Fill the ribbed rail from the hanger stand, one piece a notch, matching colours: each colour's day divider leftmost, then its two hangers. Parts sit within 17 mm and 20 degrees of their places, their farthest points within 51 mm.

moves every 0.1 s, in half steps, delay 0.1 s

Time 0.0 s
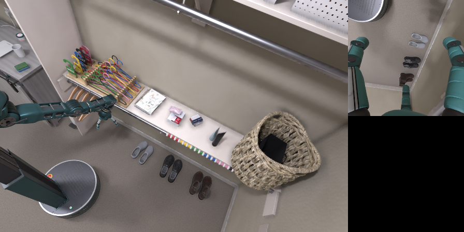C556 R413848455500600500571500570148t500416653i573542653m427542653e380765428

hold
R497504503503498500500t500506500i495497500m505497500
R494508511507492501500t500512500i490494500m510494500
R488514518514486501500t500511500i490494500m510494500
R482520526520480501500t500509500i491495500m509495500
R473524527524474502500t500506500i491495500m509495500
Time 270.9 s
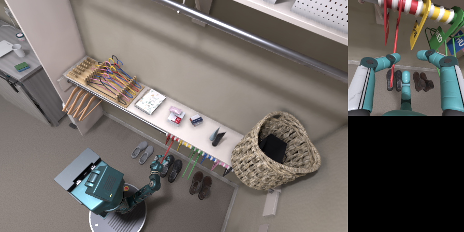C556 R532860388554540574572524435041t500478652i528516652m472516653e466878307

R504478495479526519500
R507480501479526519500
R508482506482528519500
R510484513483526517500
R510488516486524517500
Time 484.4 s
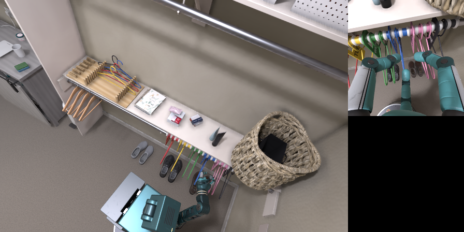C556 R601821346546557568547550427033t500480652i523514652m476514653e553854283

R498456506496514515500
R497478503
hold
hold
hold
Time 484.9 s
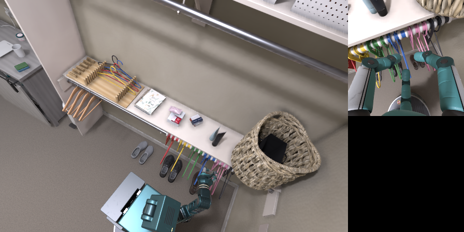C556 R601811347546565561534551421033t500480652i523514652m476514653e564846291

B499500500
B496500500
B491500500
B486500500
B481500500
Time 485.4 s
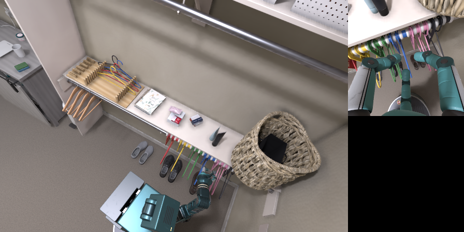C556 R599811348546565561534551421033t500480652i523514652m476514653e563846292

B476500500
B471500501
B466500501
B462500501
B458500500
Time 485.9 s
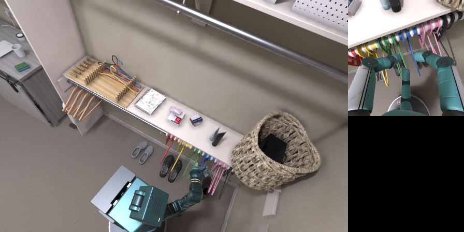C556 R589811355545565561534551421033t500480652i523514652m476514653e552846299

B454500500
B450500500
B446500501
B442500501
B439500501
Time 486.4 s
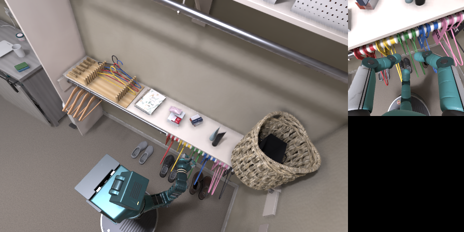C556 R566811371545565561534551421033t500480652i523514652m476514653e531846312

B436500500
B433500500
B431500501
B429500501
B426500501
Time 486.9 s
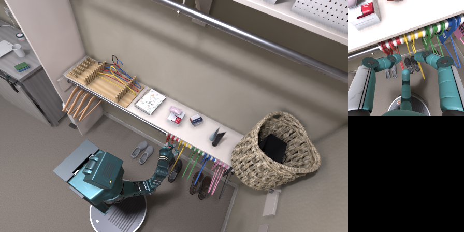C556 R537811390545565561534551421033t500480652i523514652m476514653e503846331

B424500501
B423500501
B422500501
B422500501
B420500501
